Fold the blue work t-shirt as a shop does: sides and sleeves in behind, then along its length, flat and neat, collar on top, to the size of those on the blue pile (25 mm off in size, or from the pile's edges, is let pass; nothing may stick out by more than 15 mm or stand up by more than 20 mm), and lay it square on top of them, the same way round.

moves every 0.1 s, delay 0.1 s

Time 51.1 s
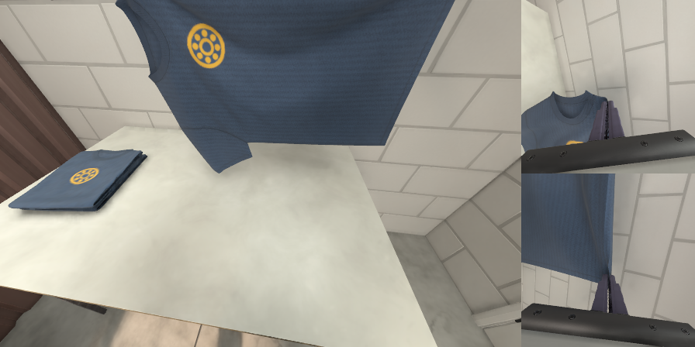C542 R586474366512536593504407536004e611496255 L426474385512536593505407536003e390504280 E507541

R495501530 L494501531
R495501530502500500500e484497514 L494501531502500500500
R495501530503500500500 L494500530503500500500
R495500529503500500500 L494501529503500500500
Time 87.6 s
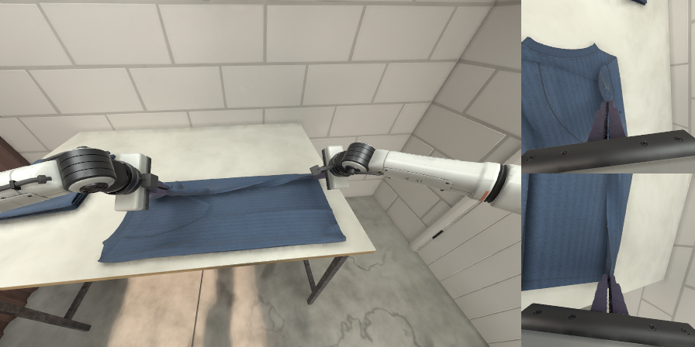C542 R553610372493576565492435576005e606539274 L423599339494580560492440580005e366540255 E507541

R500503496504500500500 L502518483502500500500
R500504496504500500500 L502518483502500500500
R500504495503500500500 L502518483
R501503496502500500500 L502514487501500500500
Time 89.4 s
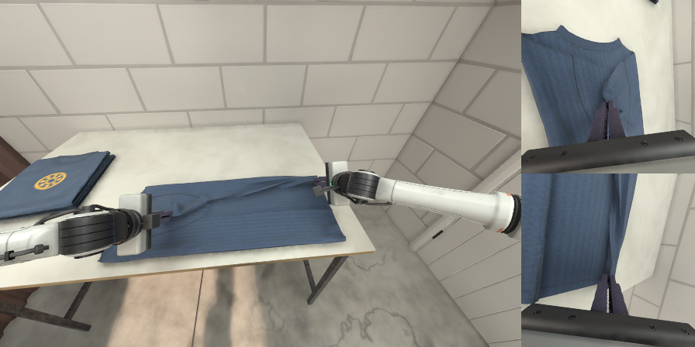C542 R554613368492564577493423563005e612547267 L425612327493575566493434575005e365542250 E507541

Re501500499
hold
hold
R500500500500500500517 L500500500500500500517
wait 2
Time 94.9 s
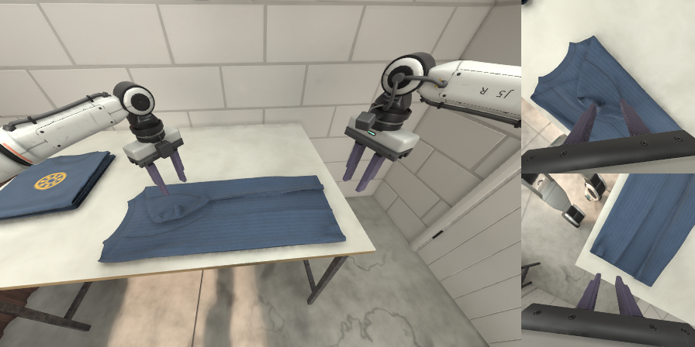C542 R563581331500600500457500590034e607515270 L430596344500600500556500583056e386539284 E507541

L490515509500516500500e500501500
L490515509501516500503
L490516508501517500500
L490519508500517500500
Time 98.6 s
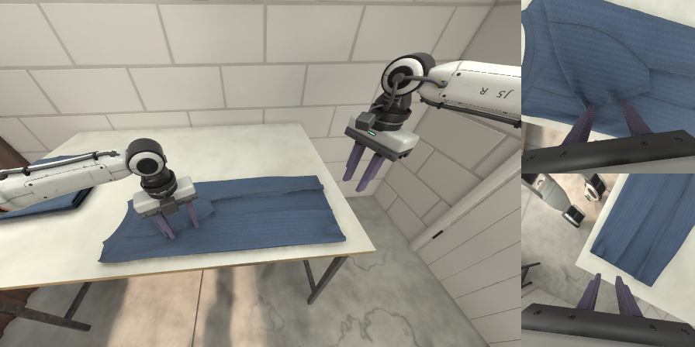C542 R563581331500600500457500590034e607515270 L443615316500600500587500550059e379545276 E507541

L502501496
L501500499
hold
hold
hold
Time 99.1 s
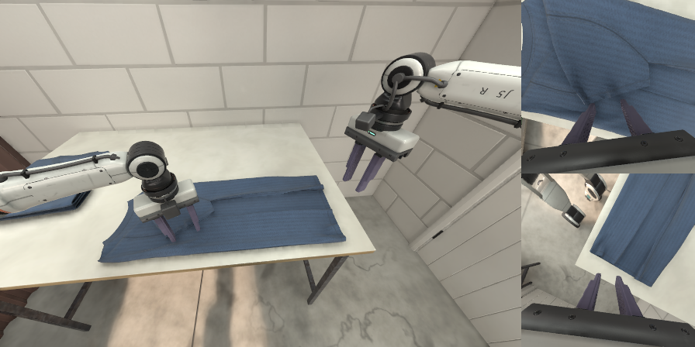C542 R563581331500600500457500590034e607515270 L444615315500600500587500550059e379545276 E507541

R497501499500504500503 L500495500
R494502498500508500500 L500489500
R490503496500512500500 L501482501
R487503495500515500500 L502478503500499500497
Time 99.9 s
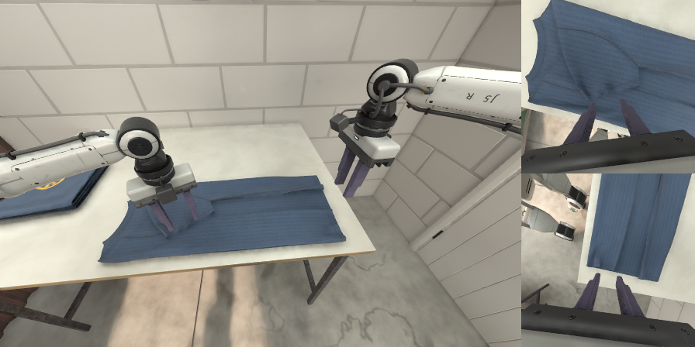C542 R554583328500600500492500600037e604514272 L445602317500600500586500551056e381541279 E507541

R483504494500517500500 L505488508500497500500
R482504494500517501503 L507489511500497500496
R481504494500517501500 L509489515500497500500
R481504494500517500500 L511490517500497501500
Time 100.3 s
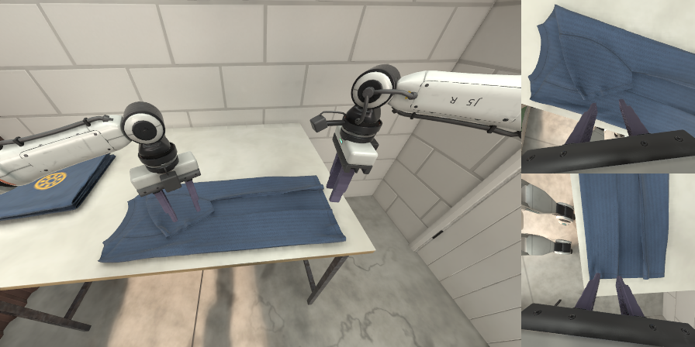C542 R546585325500600500519500598037e601514274 L448596322500600500583500555052e384540283 E507541

R480504494500516500500 L512491519500497501500
R480504494500517500504 L514491522501497500497e517493515
R479504493500517500500 L515492525501496500500
R478504493500517500500 L516493528501496500500
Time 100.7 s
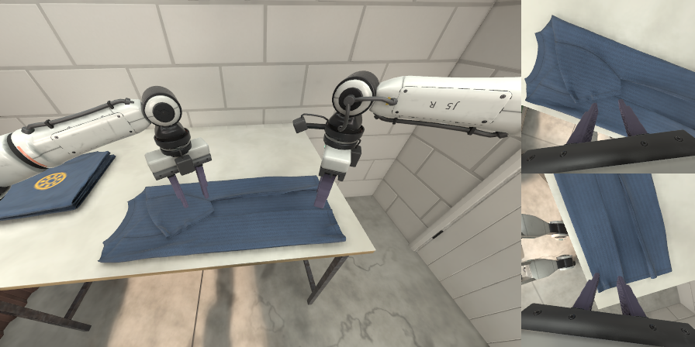C542 R537587323500600500543500590041e596513277 L454593331500600500580500559049e393538290 E507541

R478504494500517501500e487495505 L518494530500497500500
R477504494500517501500 L519495532501497500496
R477504493500517500500 L520496533501497500500
R476504493500516500503 L521497534501497500500
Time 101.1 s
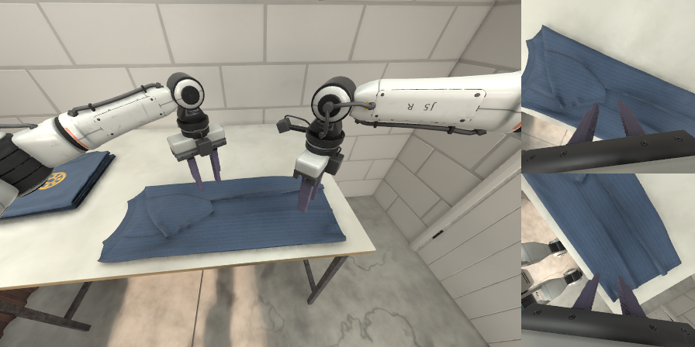C542 R527589320500600500565500576041e590511280 L462590345500600499577501563045e406536298 E507541

R480503495500513500500 L518498529501497500500
R486502497500510500500 L513499521
R493501498 L506500512
hold
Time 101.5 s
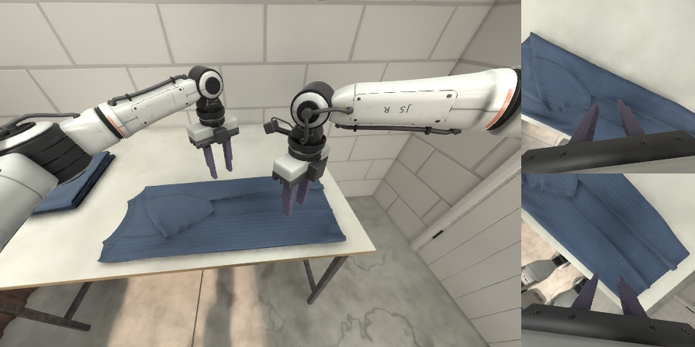C542 R520590318500600500575500566044e585510282 L468589354499600500576501565045e416535302 E507541

hold
hold
hold
hold
B500500502
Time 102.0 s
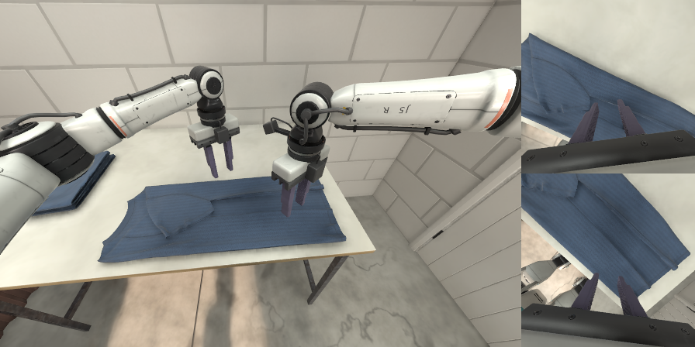C542 R520590318500600500575500566044e585510282 L468589354500600500576500565045e416535302 E507541

B500500510
B500500521
R499500500 B500500532
L499500500 B500500542
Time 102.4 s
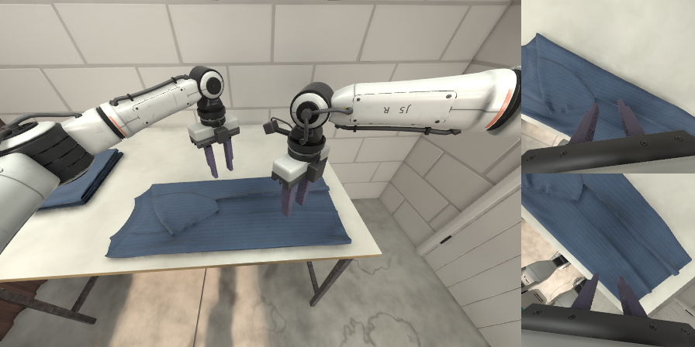C542 R520590318500600500575500566044e586510281 L468589354499600500576500565045e417535303 E507541

R499500500 B500500551
L499500499 B500500559
R499500500 B500500565
L499500500500499500500 B500500571
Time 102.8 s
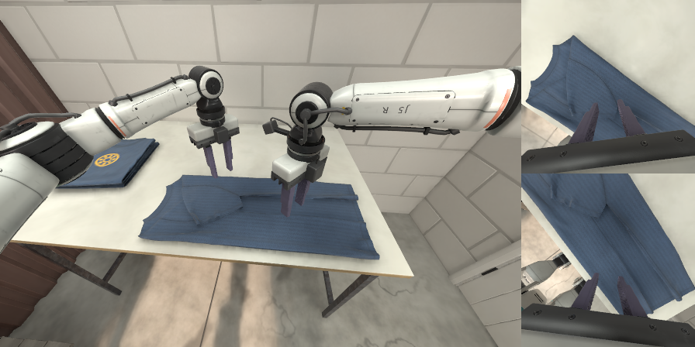C542 R520590318500600500575500566044e585510282 L468589354500600500576500565045e416535302 E507541

B500500575
B500500577
B500500578
B500500577
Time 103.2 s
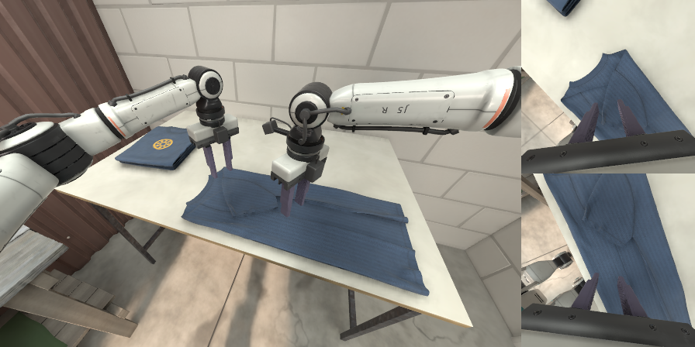C542 R520590318500600500575500566044e585510282 L468589354500600500575500566045e416535302 E507541

B500500575
B500500571
B500500565
B500500558
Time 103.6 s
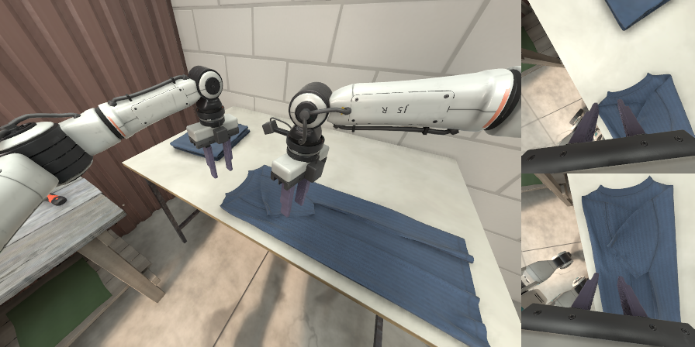C542 R520590318500600500575500566044e585510282 L468589354500600500575500566045e416535302 E507541

B500500550
B500500541
L501500500 B500500532
B500500521
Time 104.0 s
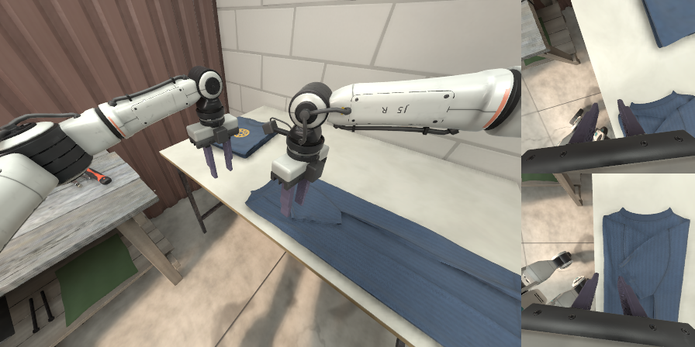C542 R520590318500600500575500566044e585510282 L468589354500600500575500566045e416535302 E507541

R501500500 L501500500 B500500510
L502500500500501500500 B506500502
B519500499
B535500500
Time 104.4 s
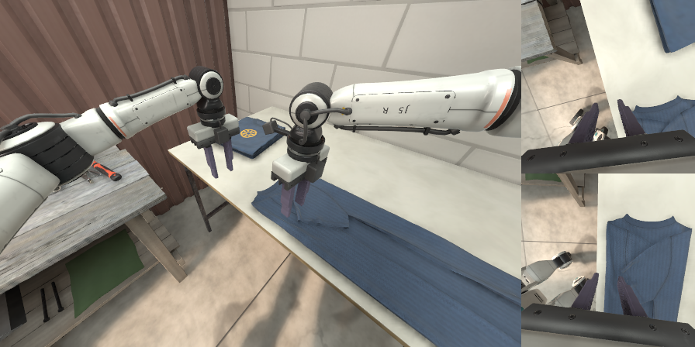C541 R520589318500600500575499566044e585510283 L468589355500600501576499565045e416536303 E507541

B547500501
B552500500
B551500500
B543500500
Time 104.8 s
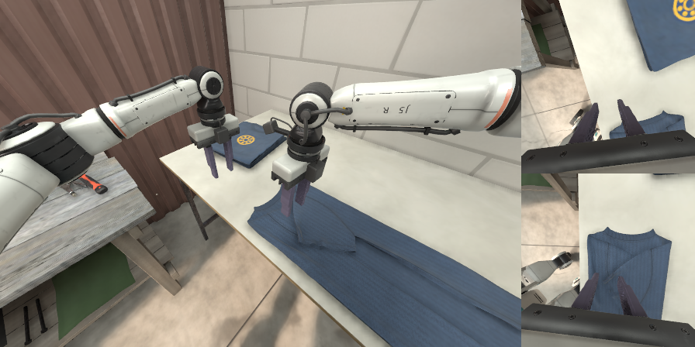C542 R520590318500600500575500566044e585510282 L468590354500600500576500565045e416535301 E507541

B529500500
B512500500
B501500497
R500498498 B498500491
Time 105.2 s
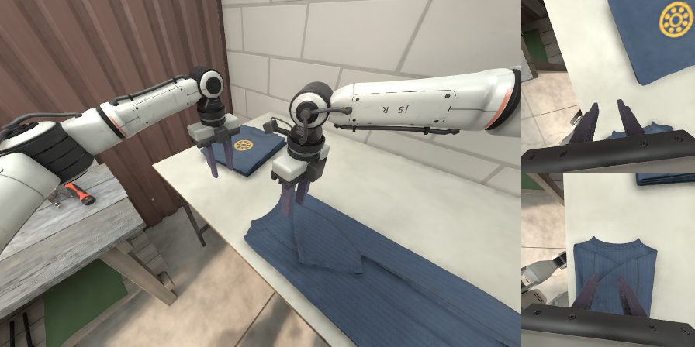C542 R520590318500600500575500566044e585510282 L468590354500600500576500565045e416535302 E507541

B499500483
B500500475
R501500500 B500500468
L501499500 B500500462
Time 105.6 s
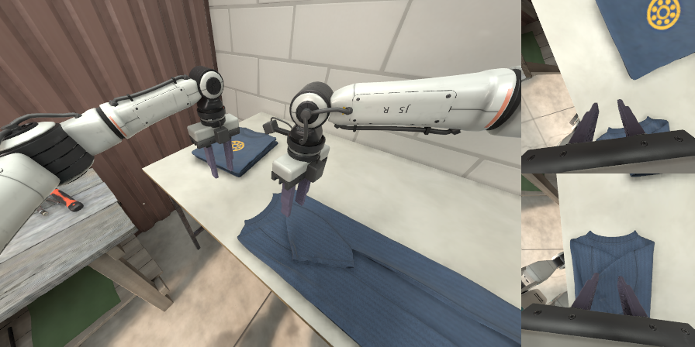C542 R520590318500600500575500566044e585510282 L468590354500600500576500565045e416535302 E507541

R501500500 B501500455
B501500449
R501500500500501500500 B500500443
B500500438
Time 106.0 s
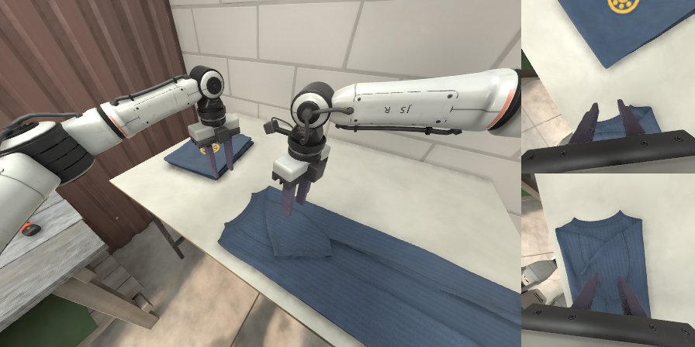C542 R521590318500600500576500565044e585510281 L468589354500600500576500565045e416535302 E507541

L501500500 B500500434
B500500430
B500500426
B500500422
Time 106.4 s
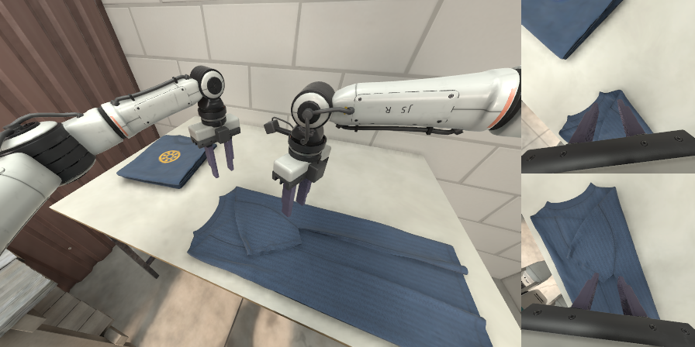C542 R521589318500600500576500565044e586510281 L469589354500600500576500565045e417535302 E507541

B500500420
B500500418
B500500418
B500500417
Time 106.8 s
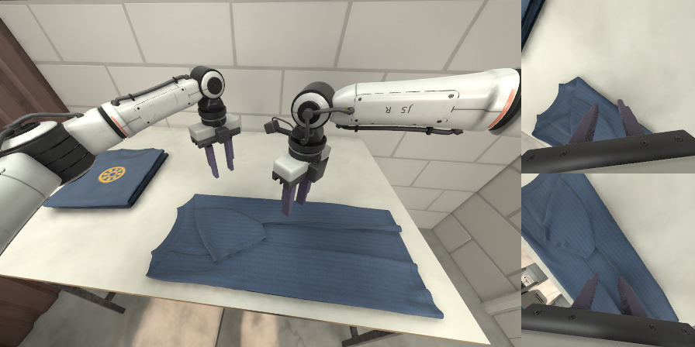C542 R521589318500600500576500565044e586510281 L469590354500600500576500565045e417535302 E507541

B500500417
B500500418
B500500421
B500500423
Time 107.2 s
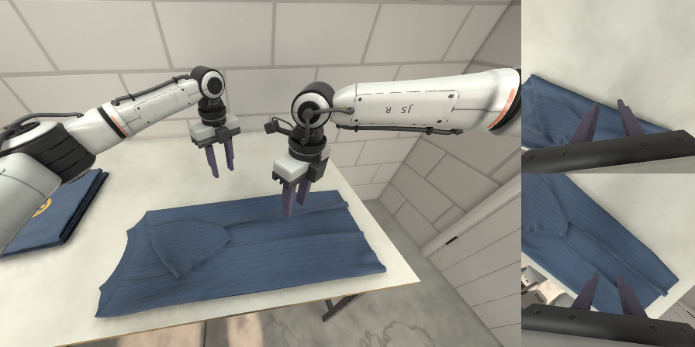C542 R521589318500600500576500565044e585510281 L469589354500600500576500565045e417535302 E507541

B500500425
B500500429
B500500433
B500500438
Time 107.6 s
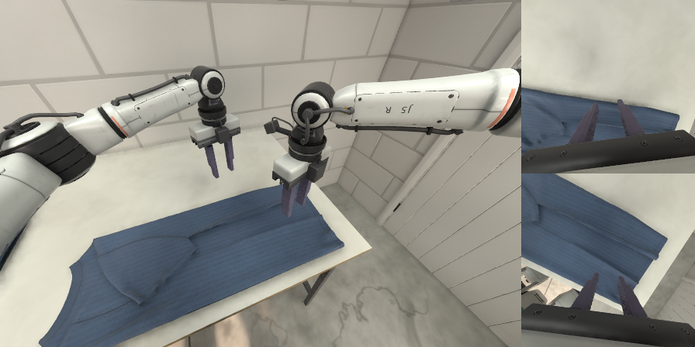C542 R521589318500600500576500565044e585510281 L469589354500600500576500565045e417535302 E507541

B500500443
B500500449
B500500455
L499500500 B500500461
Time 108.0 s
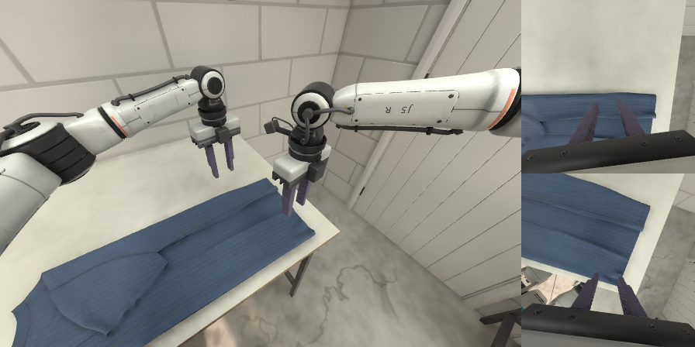C542 R521589318500600500576500565044e585510281 L469589354500600500576500565045e417535302 E507541

R499500500 B500500468
B500500475
L499500499 B500500482
R499500500 B500500490
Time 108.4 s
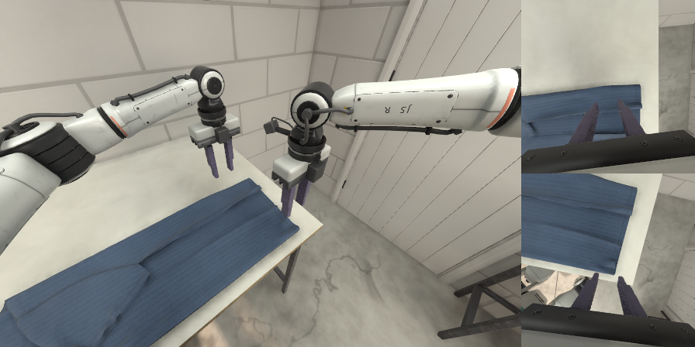C542 R520589318500600500576500565044e585510282 L468589354500600500576500565045e416535302 E507541

L499500500
hold
hold
hold
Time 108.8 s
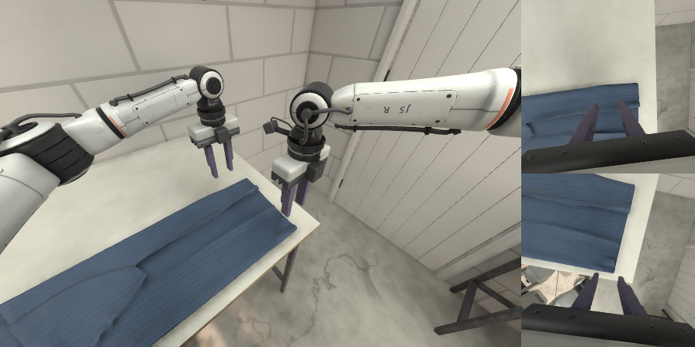C542 R520589318500600500576500565044e585510282 L468589354500600500576500565045e416535302 E507541

hold
E512507
E537520
E566536
E585545
E582544
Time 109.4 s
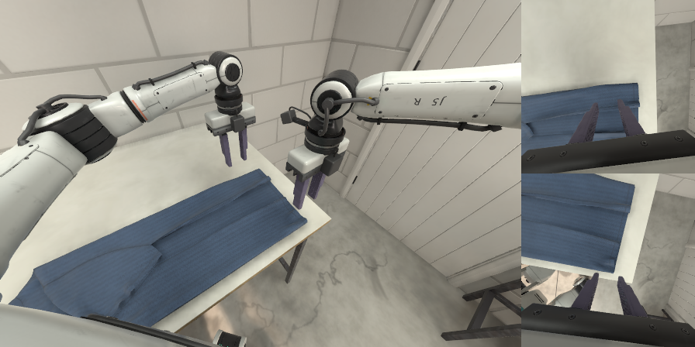C547 R536587314500600500586500551044e594508267 L491587359500600500586500551045e431533316 E517547

E558531
hold
hold
hold
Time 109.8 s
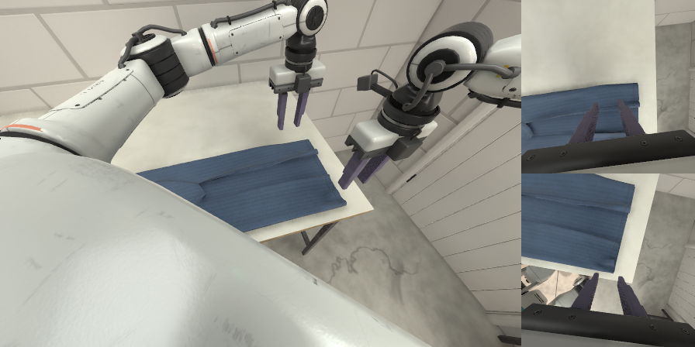C554 R556584305500600500596500529044e601505245 L524584359500600500596500529045e455530333 E531554

hold
hold
hold
R499503501 L505503501
R497506503500501500500 L510506503500501500500
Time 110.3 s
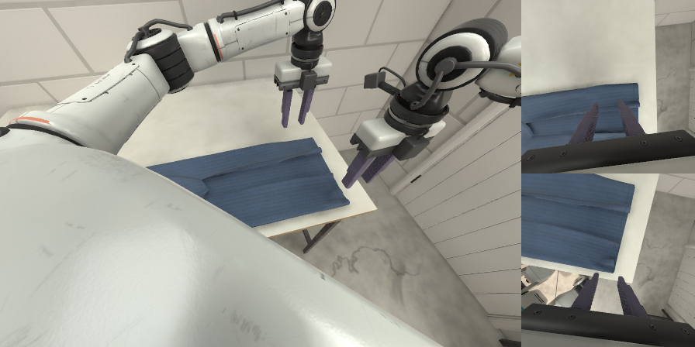C555 R557585305500600500596500528044e601505245 L525584360500600500596500528045e456530333 E532554

R496511505 L515511505
R495514505500501500500 L518514506500501500500
R496517505500502500500 L519517505500502500500
R497518505 L518518505500502500500
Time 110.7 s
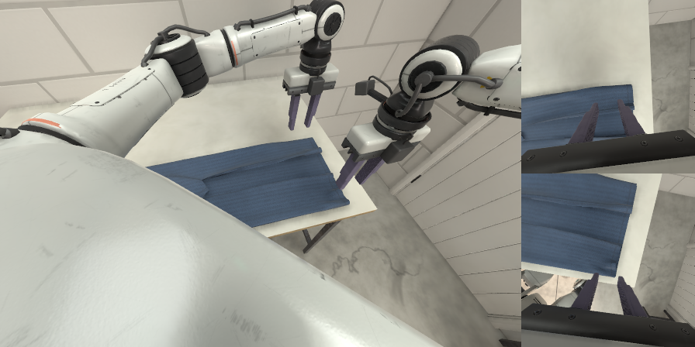C555 R555590307500600500597500526044e599508248 L533590362500600500597500526045e465532331 E532554

R496518505500502500500 L516518505500502500500
R496519504 L515519504
R497520504501501500500 L514520504501501499500
R498521504 L513521504
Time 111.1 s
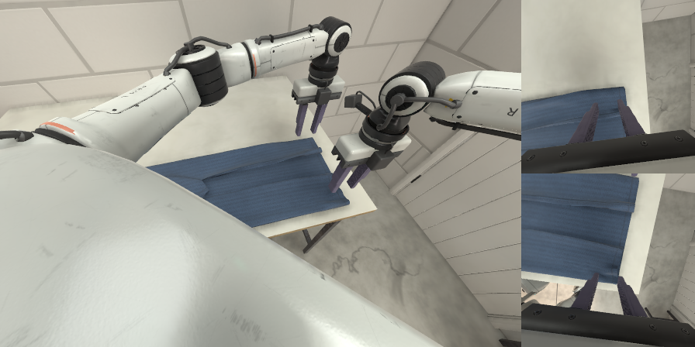C555 R553599309500600500597500524044e597513251 L539599364500600500597500524045e473535328 E532554

R499522503 L509523503
R499523502 L505523501
R500520500 L501519500
R500514500 L500514500
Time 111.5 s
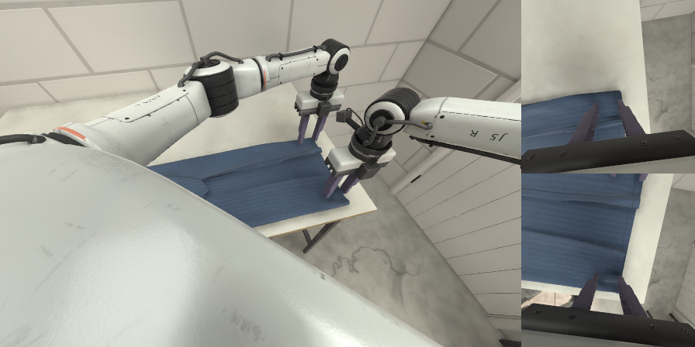C555 R553608309500600500597500524044e596518253 L542608364500600500597500523045e477539326 E532554

R500507500
L500502500
L500500500500500500497
R500500500500500500497 L500500500500500500496
R500500500500500500509 L500500500500500500509
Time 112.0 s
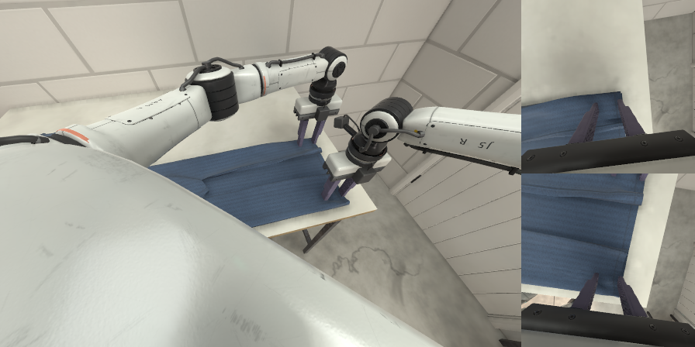C555 R553610310500600500597500524044e596519253 L542610364500600500597500523045e477541326 E532554

hold
hold
hold
hold
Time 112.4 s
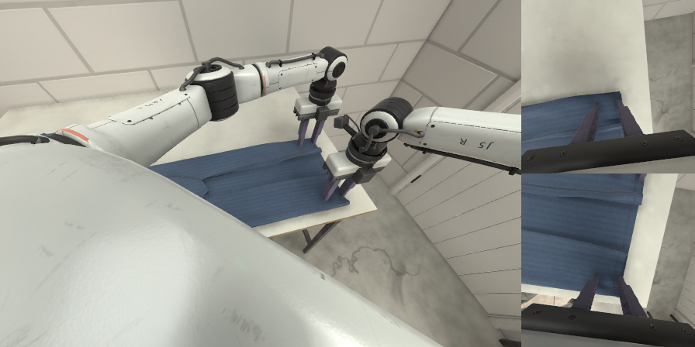C555 R553610310500600500597500524043e596519253 L542610364500600500597500523044e477541326 E532554

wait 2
L500501500
R500501500 L500502500
R500502500 L500503500
R500502500 L501504500
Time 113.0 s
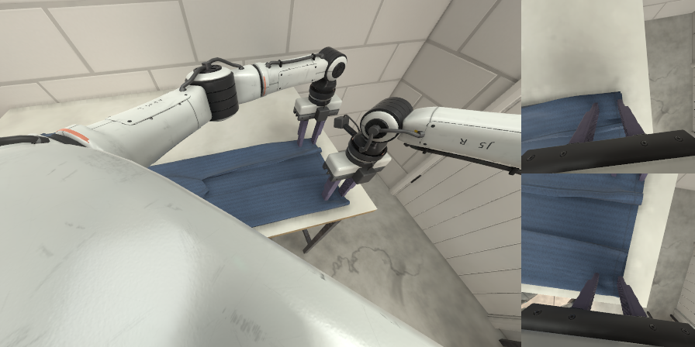C555 R553610310500600500597500524043e596519253 L542611364500600500597500524044e477541326 E532554

L501504500
R500502500 L500504500
hold
hold
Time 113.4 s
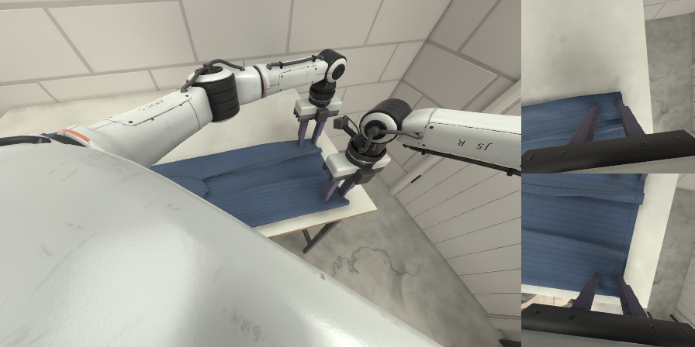C555 R553611310500600500597500524043e596519253 L542611365500600500597500523044e477541326 E532554

R500501501 L500504500
R500502501
R500502500
R500502500
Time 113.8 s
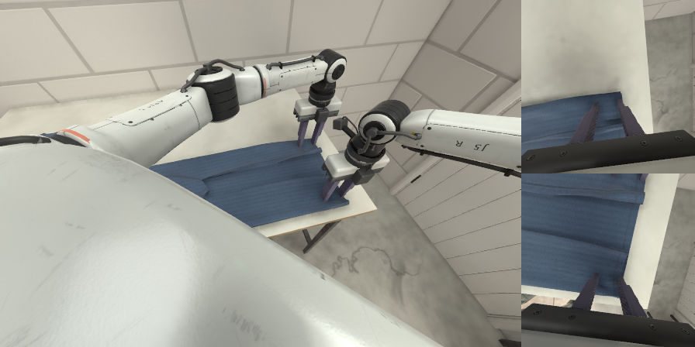C555 R553612310500600500597500524043e596520253 L542611365500600500597499523044e477541326 E532554

hold
hold
R500502500
hold
R500503500
hold
R500502500
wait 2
R500502500500500500494 L499504500500500501494
R499503500 L498504500
R498503500499500501490 L497504499499500500490
R497502499 L496505499499500500500
